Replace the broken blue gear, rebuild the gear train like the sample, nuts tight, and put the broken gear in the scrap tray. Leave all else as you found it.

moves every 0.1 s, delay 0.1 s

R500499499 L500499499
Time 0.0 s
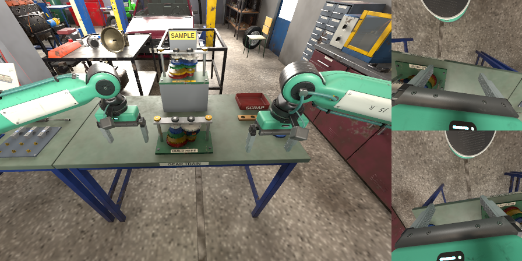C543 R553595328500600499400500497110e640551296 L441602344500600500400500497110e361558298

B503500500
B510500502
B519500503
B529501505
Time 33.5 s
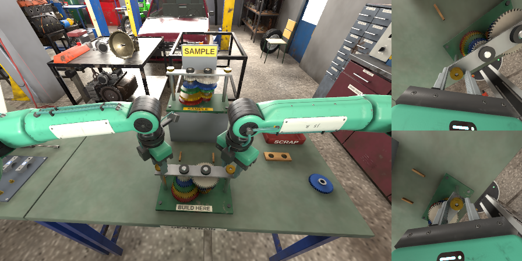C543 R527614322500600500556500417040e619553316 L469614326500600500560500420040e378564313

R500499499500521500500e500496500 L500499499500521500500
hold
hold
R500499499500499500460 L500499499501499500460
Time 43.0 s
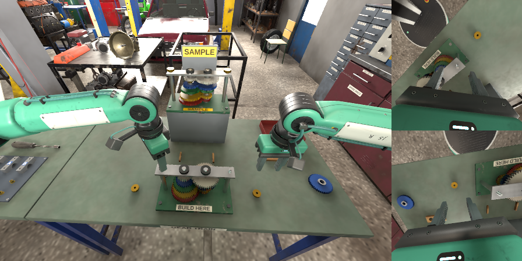C543 R555609320500600500400500502046e643557292 L471605325500600499446500584062e380558314

L533500497500517500500
L534500498500517499500
L532502498500518499500
L529503498500518500500
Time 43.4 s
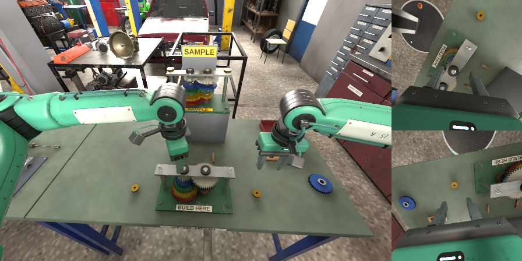C543 R555608320500600500400500504046e643557292 L486605325500600500471500596062e394558322

L524507498500518500500e524503510
L518512498500518499500e517506507
L510517498500513499500e509509503
L503521499501506500500
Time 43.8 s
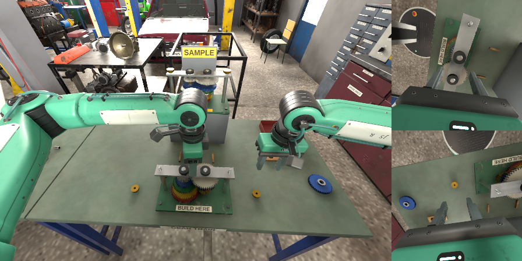C543 R555608320500600500400500504046e643557292 L497609325500600499498501600062e404560327

L499520500
L499517498
L499511498500500499500
hold
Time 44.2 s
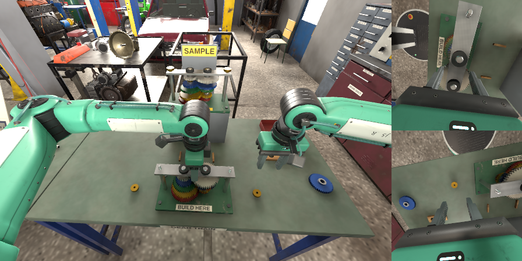C543 R555607320500600500400500504046e643557292 L498617325499600500504500600062e406563327

hold
hold
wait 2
R498499499 L498499499
hold
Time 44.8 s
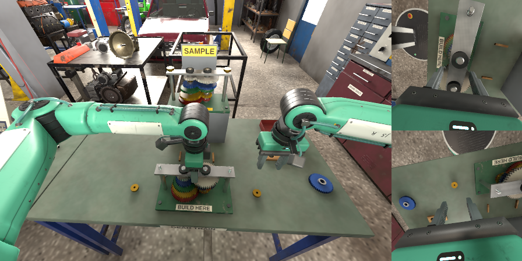C543 R555607320500600500400500504046e643557292 L498618324500600500504500600062e405564327

R498499499
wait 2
L499500499
L498500499500500500460
L498500498500500500460
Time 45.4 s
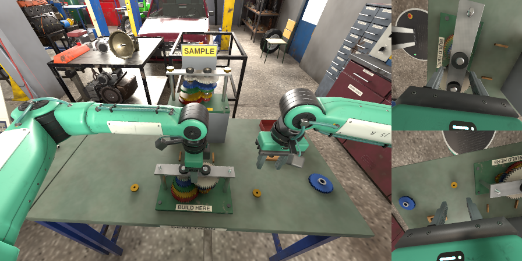C543 R555607320500600500400500504046e643557292 L498618324500600500504500600062e405564327

L499500498500500500460
L499500499500500500490
L499499499500500500490
L499496499500500500490
L499491499
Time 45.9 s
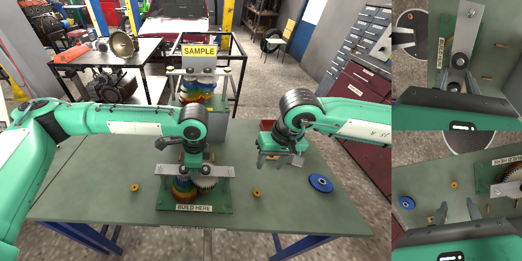C543 R555607320500600500400500504046e643557292 L497618324500600500504500600039e405564327

L500486499
L500484498
L499483499
L498483499
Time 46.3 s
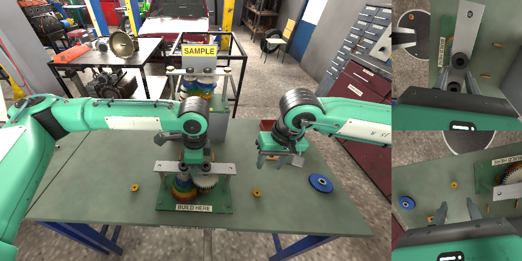C543 R555607320500600500400500504046e643557292 L498613324500600500504500600039e405562327

L492482500
L484481502
L472485505
R496498499 L460490507
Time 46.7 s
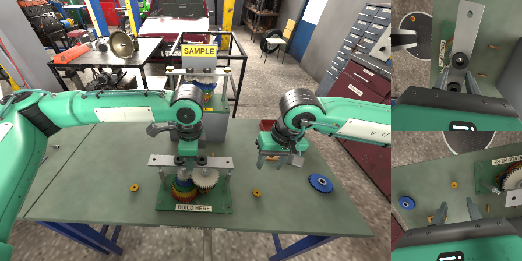C543 R555607320500600500400500504046e643557292 L493606325500600500504500600039e402558326

R485497500 L453495509
R472495500500500500496 L449498510e454499475
R460495501e469492536 L448499510
R452495502 L449498510
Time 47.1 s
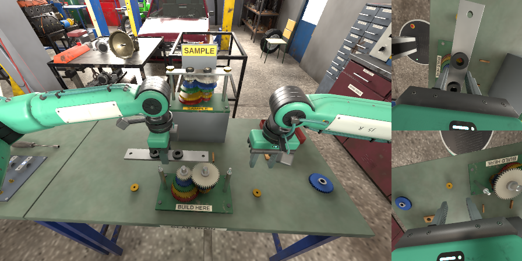C543 R547605321500600500400500504042e638556298 L472604330500600500504500600039e384557317

R447496502 L450498510
R445499501 L449499510
R446500501 L449499510
R448502501e451497530 L451499509
